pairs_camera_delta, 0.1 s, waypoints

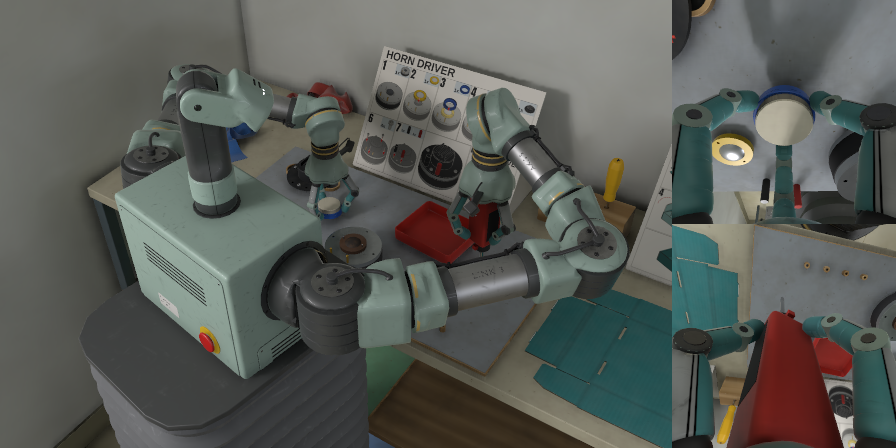R 260 11 1414, 4 77 64, -57 -51 65, 41, tips 0 -28 144, 26 13 145, -25 13 145. L -15 -40 1815, 5 77 64, 99 3 -11, 53, tips 0 35 146, 30 -17 146, -30 -17 146. Base. Camera 1986, -5 -76 -64

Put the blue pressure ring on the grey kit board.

R: position x=+0 y=+0 z=-1 grip=-15 thumb thumb_x=+0 thumb_y=+24 thumb_z=-11 index index_x=-33 index_y=-18 index_z=-21 middle middle_x=+34 middle_y=-17 middle_z=-21 | L: position x=+0 y=+13 z=+18 rotation rx=+0.8 ry=-0.1 rz=+0.0 grip=-15 thumb thumb_x=+0 thumb_y=-9 thumb_z=-3 index index_x=-12 index_y=+6 index_z=-4 middle middle_x=+12 middle_y=+7 middle_z=-4 | base forward=+0 left=+0 turn_left=-0.1
